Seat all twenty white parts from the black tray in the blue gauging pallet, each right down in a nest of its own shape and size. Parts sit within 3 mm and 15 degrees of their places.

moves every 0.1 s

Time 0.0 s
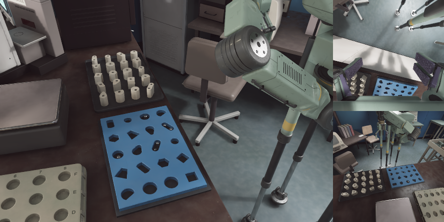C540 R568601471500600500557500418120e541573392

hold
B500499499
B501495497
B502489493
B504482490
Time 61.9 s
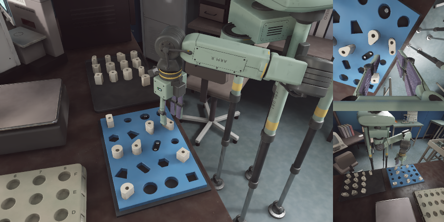C540 R500640419500600499573500568043e588593398

R482500553501505500500e471484498
R482500552501504500500e466486498
R482500553501504500500e457498493
R483500552501504500500e455502493
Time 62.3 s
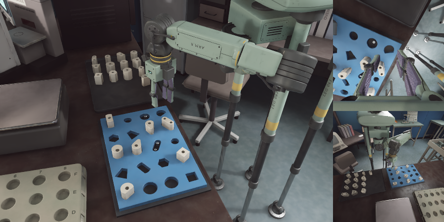C540 R493640440500600500577500564043e574588397

R483500553501505500500e448503495
R483500553500505500500e444502499
R482500552501504500500e444500503
R482501553501504500500e439504507
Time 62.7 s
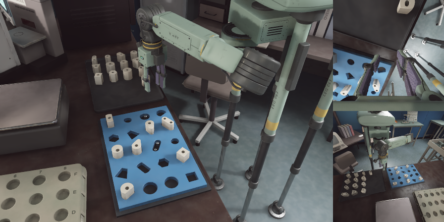C540 R486640462501600500581500559043e552588397

R482500553501505500500e440501513
R483500552501505501500e441504516
R484500549501504501500e444505520
R487503541501503500500e455503519
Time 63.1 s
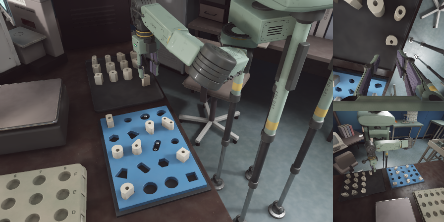C540 R480640482500600500584500554043e527589404

R490507531500503500500e468500517
R494509519e482500510
R497509508e493502503
R499507502
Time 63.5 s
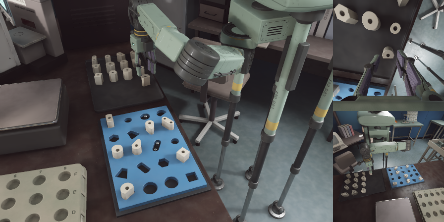C540 R478643489501600499585500552043e518589409

hold
R500501500
hold
hold
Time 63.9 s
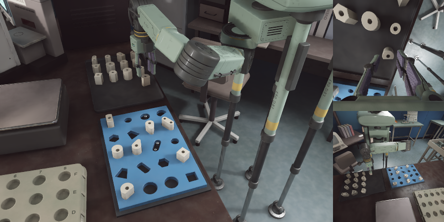C540 R478644489500600500585500552043e518590409

R500507500
R500514500
R500517500
R500514500501500500483
